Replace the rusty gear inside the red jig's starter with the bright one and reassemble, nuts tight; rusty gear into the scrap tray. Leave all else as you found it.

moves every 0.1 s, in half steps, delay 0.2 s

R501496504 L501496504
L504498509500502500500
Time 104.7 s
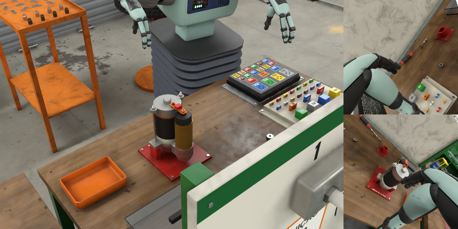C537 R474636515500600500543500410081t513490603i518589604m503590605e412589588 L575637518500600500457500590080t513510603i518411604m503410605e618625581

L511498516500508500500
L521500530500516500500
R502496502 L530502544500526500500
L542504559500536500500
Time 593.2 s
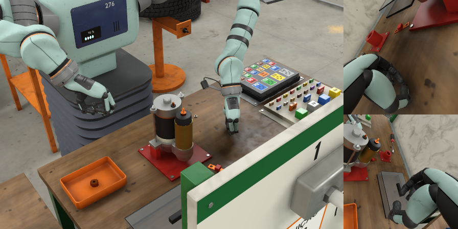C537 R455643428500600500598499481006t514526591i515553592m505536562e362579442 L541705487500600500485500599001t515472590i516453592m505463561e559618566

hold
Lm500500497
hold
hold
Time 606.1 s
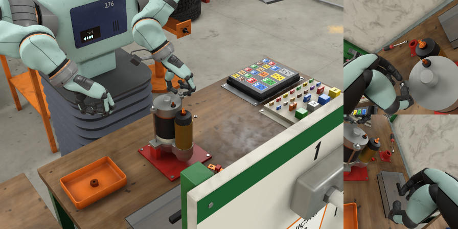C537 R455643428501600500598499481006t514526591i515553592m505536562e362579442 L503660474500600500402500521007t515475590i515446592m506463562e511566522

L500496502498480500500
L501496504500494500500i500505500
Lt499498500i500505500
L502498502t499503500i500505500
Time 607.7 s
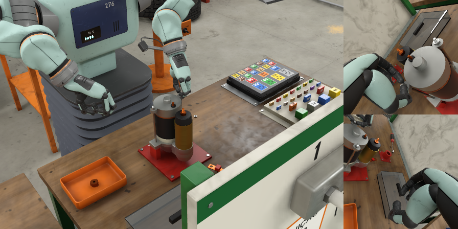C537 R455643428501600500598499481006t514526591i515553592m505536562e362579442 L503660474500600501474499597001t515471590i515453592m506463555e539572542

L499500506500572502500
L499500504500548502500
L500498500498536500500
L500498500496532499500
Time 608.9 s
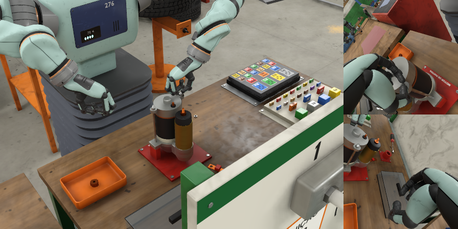C537 R455643428501600500598499481006t514526591i515553592m505536562e362579442 L502660474501600500595499532001t514471591i517453592m506462553e551601543

L500498502500506500500m500500501
Lt499502500i500498500
Lt499503500i500497500
Lt500503500i499495500m500501503
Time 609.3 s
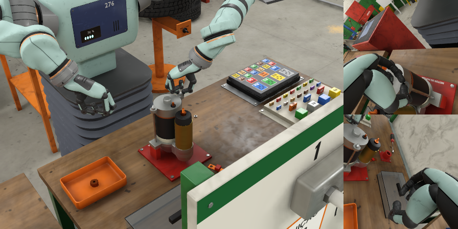C537 R455643428501600500598499481006t514526591i515553592m505536562e362579442 L502660474500600500600500509001t515471591i518453592m506462554e550603540

Lt500501500m500500505
Li498497500
L499498504m500500505
L499498504500496500500m500501504
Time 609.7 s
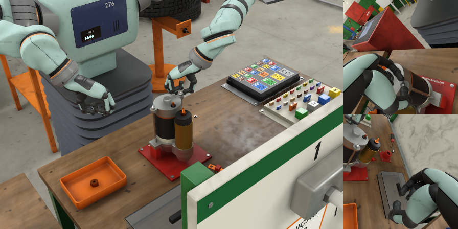C537 R455643428500600500598499481006t514526591i515553592m505536562e362579442 L502660474500600500600500509006t514474591i517448592m506463557e550603540

L502498502500464500500
L504498503500422498500
L503498505500400498500m500500501
L501496504498398500500
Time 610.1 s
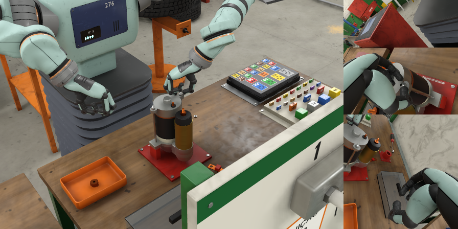C537 R455643428501600500598499481006t514526591i515553592m505536562e362579442 L503661474500600500596500529006t514474591i515447592m506463561e552600546

L497494504498410502500e470400510
L496496501498426502500e448390486
L498496502500436500500
L499498504502436500500e481474490
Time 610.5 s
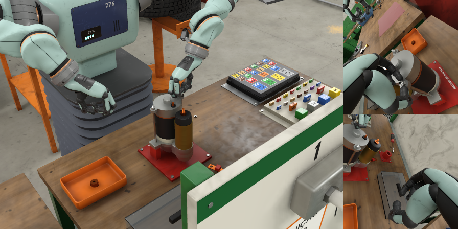C537 R455642428500600500598500481006t514526591i515553592m505536562e362579442 L503661474500600500554500584006t514474591i515447592m506463562e546580549

L502498502500424500500
L504496501498412500500
L500496502498404500500
L498496502498398500500
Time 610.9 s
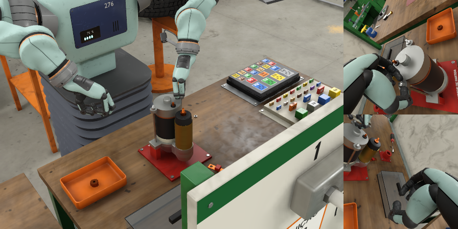C537 R455643428500600500598499481006t514526591i515553592m505536562e362579442 L503661474500600501503499600006t514474591i515447592m506463562e543577545

L496496499498394500500e419460424
L496496501500394498500
L500496502500394498500
L499498504500394498500
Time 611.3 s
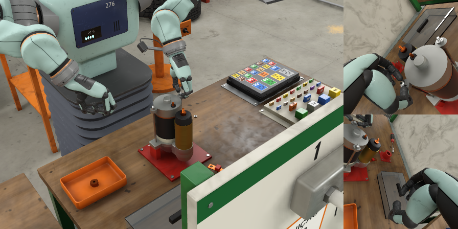C537 R455642428500600500598499481006t514526591i515553592m505536562e362579442 L503660474499600500433500574006t514474591i515447592m506463562e527569531

L499498504500394500500
L499498504502400500500t501498500i500504500e398490456
L499498504502436500500t501495500i500506500
L500496502500474500500e467498490
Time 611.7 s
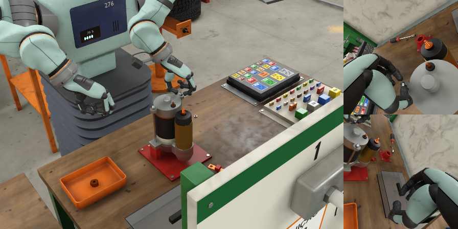C537 R455643428500600500598499481006t514526591i515553592m505536562e362579442 L503660474500600500400500505006t514474591i515447592m506463562e506565520

Li500506500
Lt500502500i500502499
Lt500498498i501504497
Lt500497497m500500498
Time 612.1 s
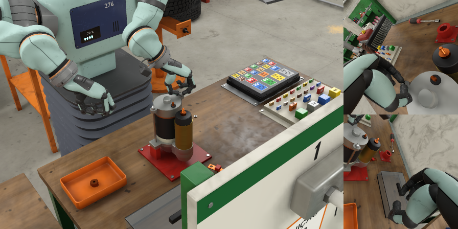C537 R455643428501600500598499481006t514526591i515553592m505536562e362579442 L503660474500600500401500485000t515471591i515452593m506463562e502564519

Lt500495498i501505498m500500497
Lt500495498i501505498
L500498502500524500500m500500497
L502498502500566500500t500494497i501507496m500500497
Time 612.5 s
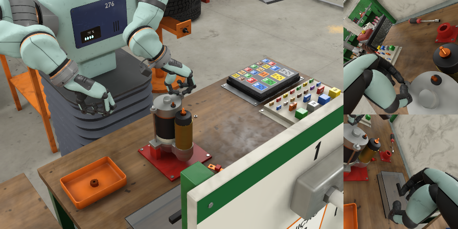C537 R455643428501600500598499481006t514526591i515553592m505536562e362579442 L503660474500600500401500485000t515471590i516453592m506463560e502564519

L502498502500594500500
L502498502500604500500t501493496m500500497
L500498502500606502500t501492496i502508496
L499500504500606502500
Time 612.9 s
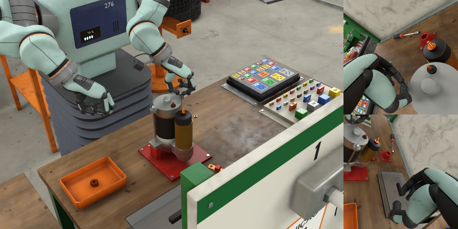C537 R455643428501600500598499481006t514526591i515553592m505536562e362579442 L503660474500600500407500536000t514471591i515453592m506463557e514563526

L499500504500606500500m500500498
L499500504500606500500
L499500504500604500500
L499500504500600500500t502492496m500499499e535512543
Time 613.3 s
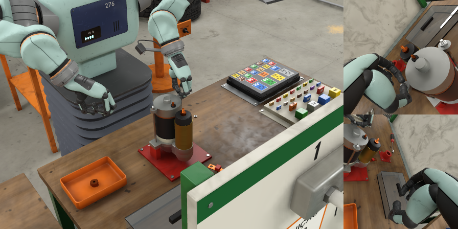C537 R455643428501600500598499481006t514526591i515553592m505536562e362579442 L503660474500600501461499592000t514471590i517453592m506463555e536571540

L499500506500590502500
L499500506500566502500e469466492
L502500502498544500500
L500498500498536500500e528534505
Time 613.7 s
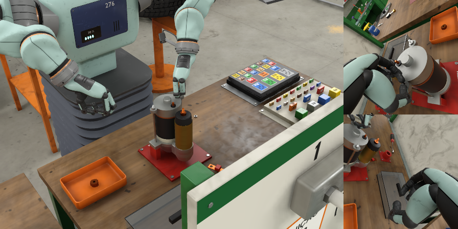C537 R455643428501600500598499481006t514526591i515553592m505536562e362579442 L503660474500600501529499596000t514470590i517452592m506462553e537568545

L500498500498538500500
L502500502500538502500
L502500502502558500500
L500500502500586498500e542610494
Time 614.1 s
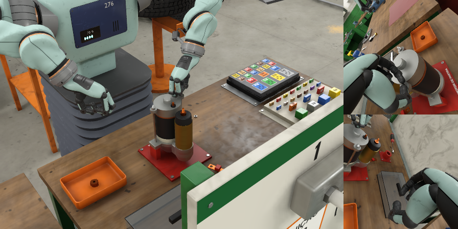C537 R455642428500600500598499481006t514526591i515553592m505536562e362579442 L502660474500600500559500581001t515471591i517453593m506462553e546580548

L499500504500602502500
L499500504500604502500t502493496
L500500502500574502500t501497498i500503498e493558460
L500498502500532502500t500501500i500499500
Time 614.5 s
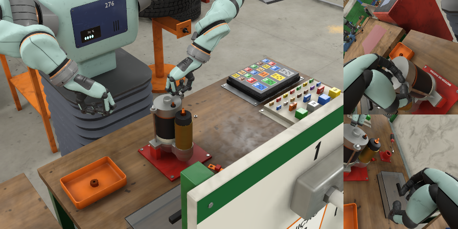C537 R455643428501600500598499481006t514526591i515553592m505536562e362579442 L502660474501600500594499533001t515471591i517453593m506462553e551600543

hold
Lt499502500i500498500
Lt500503500i500497500
Lt500503500i499495500m500501504
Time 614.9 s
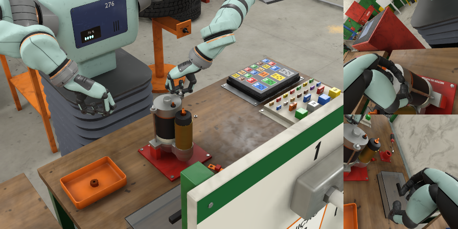C537 R455642428501600500598499481006t514526591i515553592m505536562e362579442 L502660474500600500600500510002t515472590i517452593m506462553e551604541

Lt500501500m500501506
Li498497499m500501506
Lm500500505
L499498504500498500500m499500504
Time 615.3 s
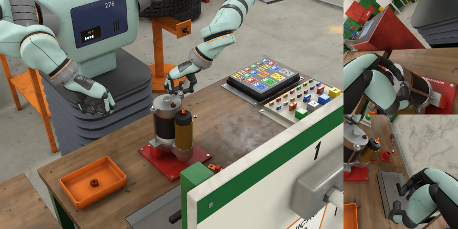C537 R455643428500600500598499481006t514526591i515553592m505536562e362579442 L502660474500600500600500510006t515474590i516448592m506463558e551604541

L501498504500468500500e510504520
L504498503500426498500
L504498503500402498500
L501496504498396500500
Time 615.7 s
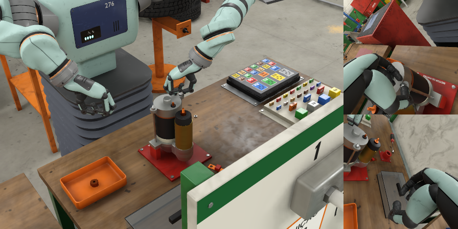C537 R455643428501600500598499481006t514526591i515553592m505536562e362579442 L503661474501600500593499536006t515474590i515447592m505464562e553602546

L499496504498404502500
L498496502498416502500
L498496502500420500500e479454492
L498496502500414500500
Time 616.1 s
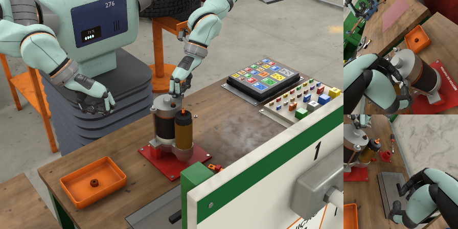C537 R455642428500600500598499481006t514526591i515553592m505536562e362579442 L503661474501600500547499588006t515474590i515447592m505464562e549585550

L500496500498406502500
L502496500498400502500
L500496502498396500500
L498496502498394498500e426456419
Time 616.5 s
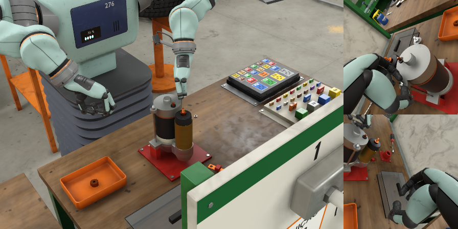C537 R455643428500600500598500481006t514526591i515553592m505536562e362579442 L503661474499600501480499598006t515474590i515447592m505464562e546582544

L498496502500394498500
L498496500500394498500
L498496502502394498500
L499498504502394498500e389466442
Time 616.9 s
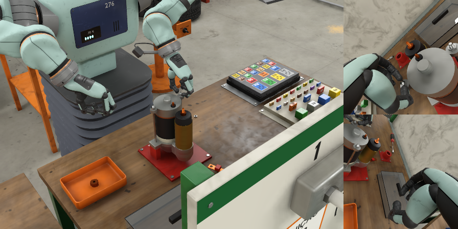C537 R455643428500600500598499481006t514526591i515553592m505536562e362579442 L503661474499600499416500555006t515474590i515447592m505464562e528573528

L499498506502396500500t500499500i500502500e360456453
L499496504500428500500t499496500i500505500e388468470
L498494500498468500500
L502496502500490500500t500496500i501505500
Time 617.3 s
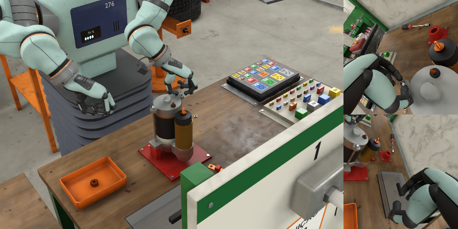C537 R455643428500600500598499481006t514526591i515553592m505536562e362579442 L503661474500600500401500489004t515473590i515448592m505464562e503564519

Li501505500
Lt500502500i500505500
Lt500500499i500501499
L500500502500504500500t500496498i500503498m500500499
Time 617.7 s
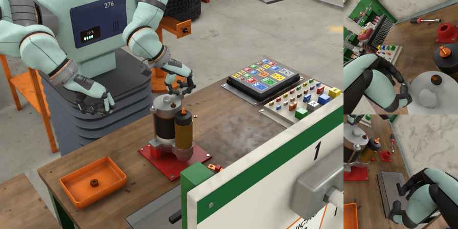C537 R455643428500600500598499481006t514526591i515553592m505536562e362579442 L503660474500600500401500484001t514472591i516453592m505464562e502564519

L500498502500536500500t501495498m500500498
L500498502500578500500t501495498i501504498m500500497
L500498502500600500500t501494498
L500498502500606502500t501494497i501505497m500500497
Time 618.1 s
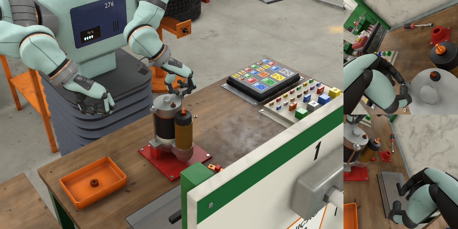C537 R455643428501600500598499481006t514526591i515553592m505536562e362579442 L503660474501600500401501513001t514472591i515453592m505464560e507563522

L500500502500606502500t501493497i501506497
L500500502500606500500
L500500502500606500500t501492496i501507496m500500497
L499500504500604500500
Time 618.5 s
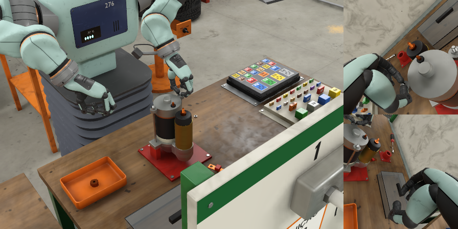C537 R455643428501600500598499481006t514526591i515553592m505536562e362579442 L503660474500600500441500580000t514471591i516453592m505464558e528567533

L499500504500602500500
L499500506502600502500i501508496m500500498e518500534
L497500506502582502500
L497500504498558502500e462462485
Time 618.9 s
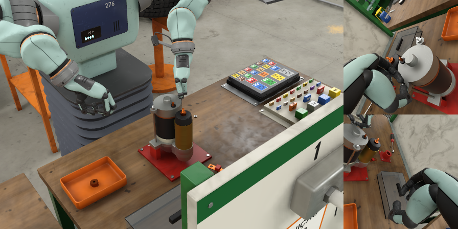C537 R455643428500600500598499481006t514526591i515553592m505536562e362579442 L503660474500600501514499599000t514470590i515452591m505463555e540572545

L500498502496542499500i502509496m500499499
L500498500498538500500e550558516
L502498502500538500500t501493497i501507496
L502500502500548500500i501506497
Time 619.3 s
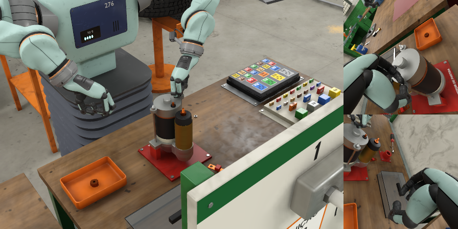C537 R455643428501600500598499481006t514526591i515553592m505536562e362579442 L502660474500600500549500587001t514471591i516453592m505463553e540572546

L502500502500572500500i501507496
L502500502500594500500t501492496e532606482
L500500502500606502500i501508496
L500498502500594502500t501495497i501506497e496584448
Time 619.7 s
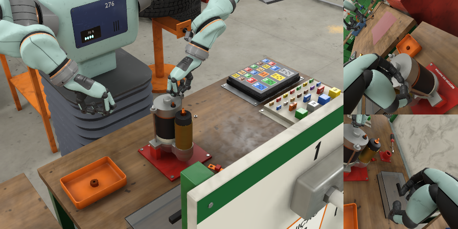C537 R455642428501600500598499481006t514526591i515553592m505536562e362579442 L502660474501600500586499551001t515471591i516453592m505463553e551594547

L500498502500554502500t500499499i500501499
Lt499500500i500499500
Lt499502500i500498500
Lt500503500i500497500
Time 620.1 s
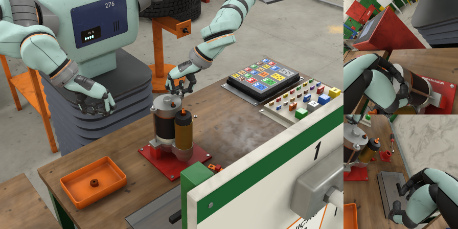C537 R455643428500600500598499481006t514526591i515553592m505536562e362579442 L502660474499600500600501510001t515471591i516452592m505463553e551605541

Lt500504500i500495500m500500501
Lt500502500i499496500m500501504
Lm500500505
L499498504500488500500m500500505
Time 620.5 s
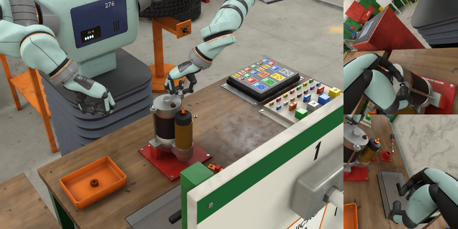C537 R455643428501600500598499481006t514526591i515553592m505536562e362579442 L502660474500600500600500510006t515474591i515448592m505463554e551605541

L501498504500448500500m500500505
L504498503500412498500m500500502
L503496505500396498500m500500502e502430545
L501496504498400500500m500500502
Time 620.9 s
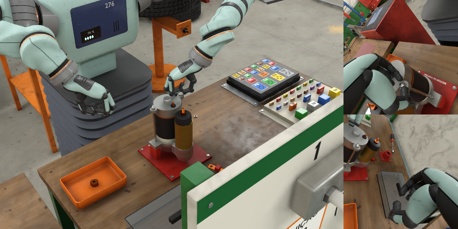C537 R455643428500600500598499481006t514526591i515553592m505536562e362579442 L503661474501600501589499545007t514474591i515447592m505463560e553600547

L498496502498416502500e463398501
L498496502498428502500
L498496502500432500500e476458489
L497498504502422500500
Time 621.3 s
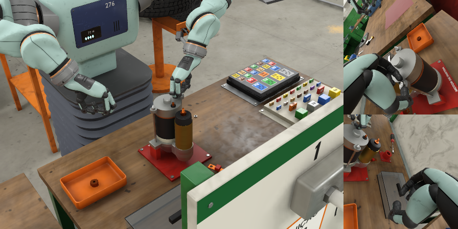C537 R455642428500600500598499481006t514526591i515553592m505536562e362579442 L503661474500600500543500590006t514474591i515447592m505463562e546579549

L504498501498410500500
L502494500496402499500
L498494500498396500500
L496496499500394500500
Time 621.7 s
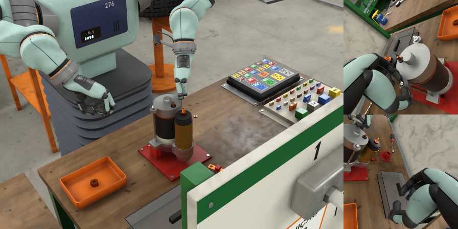C537 R455643428500600500598500481006t514526591i515553592m505536562e362579442 L503661475500600501481499598006t514474591i515447592m505463562e543579544

L496498501500394498500
L498498502500392498500e388450426
L501496504500392498500
L501496504500394498500
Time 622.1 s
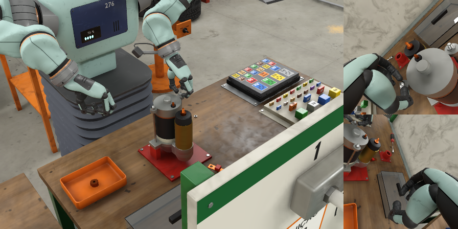C537 R455643428500600500598500481006t514526591i515553592m505536562e362579442 L503661474499600500417499555006t514474591i515447592m505463562e525570528

L499498506502396500500t500499500i500502500e389482452
L499498504500428500500t500495500i501506500e410484471
L500496500500468500500
Li501506500
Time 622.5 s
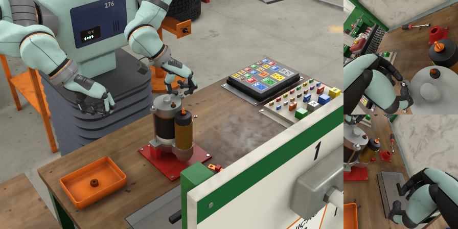C537 R455643428501600500598499481006t514526591i515553592m505536562e362579442 L503661474500600500401500489005t514473591i515448592m505463562e503564519

Li500506499
L501498504t500500498i500503498
Lt501496497i501504497m500500498
L499498504500502500500t501493495i501506495m500500497
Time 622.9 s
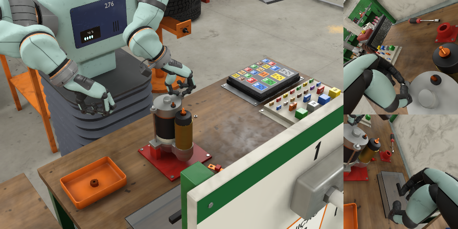C537 R455643428500600500598499481006t514526591i515553592m505536562e362579442 L503660474500600500401500485001t514472591i515453593m505463562e502565519

L500498502498536500500t501494497i501505497
L500498502498578500500i501504498m500500497
L500496502500600500500i501505498
L500498502500604500500t501494497i501506497m500500497
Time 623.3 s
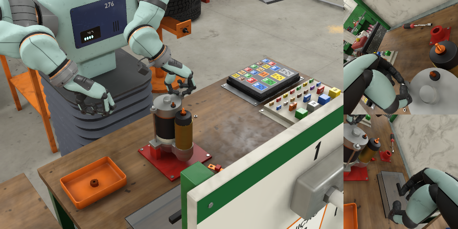C537 R455643428501600500598499481006t514526591i515553592m505536562e362579442 L503661474500600500401500514001t515472590i516453592m505463559e507563522

L500498502500606500500t501493497i501507496
L500498502500606502500i501508496m500500497
L500498502500606502500t501492497
L499500504500604500500t501492496m500500498
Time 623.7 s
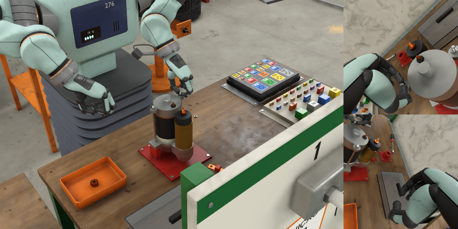C537 R455643428501600500598499481006t514526591i515553592m505536562e362579442 L503660474500600500441500580001t515471590i515453592m505463556e528567534

L499500504500602500500m500499498
L499502506502598500500e520500534
L497502506500582500500
L497500506500560502500e458458484
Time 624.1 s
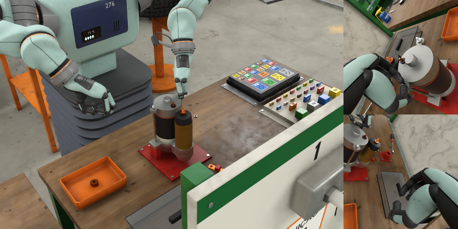C537 R455643428500600500598499481006t514526591i515553592m505536562e362579442 L503661474500600501513499599001t515471590i515452592m505462553e540572545

L500500502498544500500
L502498498496538499500
L504498503500538502500
L504500503502548500500
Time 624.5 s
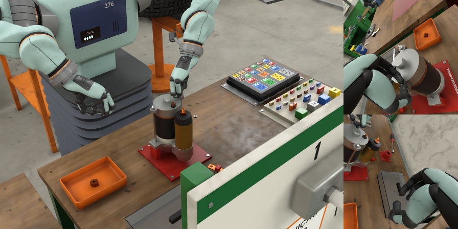C537 R455642428501600500598499481006t514526591i515553592m505536562e362579442 L502661474501600500550500587001t515472590i515453592m505462553e542574546

L502500502500574500500
L502500502500598502500
L502498502502606502500
L500498502500590502500t499495498i501505497e491568449
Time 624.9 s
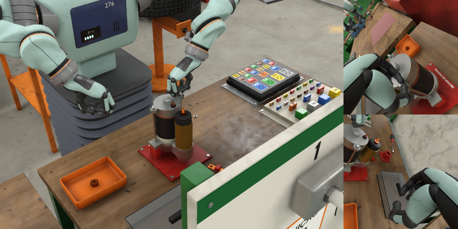C537 R455642428501600500598499481006t514526591i515553592m505536562e362579442 L502661474501600500587499549001t516471590i515453592m505462553e552596547

L500498502500550502500t500499500i500501500
Lt500501500i500499500
Lt500502500i500498500
Lt500503500i500497500
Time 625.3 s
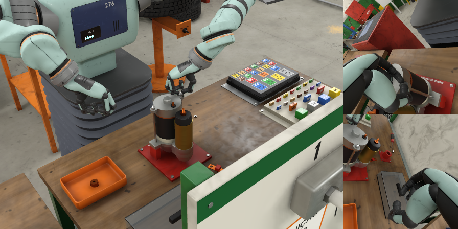C537 R455643428501600500598499481006t514526591i515553592m505536562e362579442 L502661474500600500600500510001t516471590i515452593m505462553e551604541

Lt500504500i500497500
Lt499502500i499496499m500501504
Lm500501506
Lm500501506
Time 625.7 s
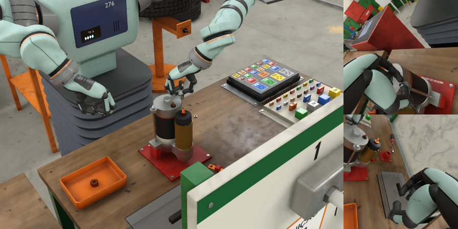C537 R455643428500600500598499481006t514526591i515553592m505536562e362579442 L502661474500600500600500510006t516474590i515449592m505463554e551605541

Lm500500505
L500498502500484500500m500500504
L502498502500442500500i500501500m500500502
L504498503500408500500m500500502
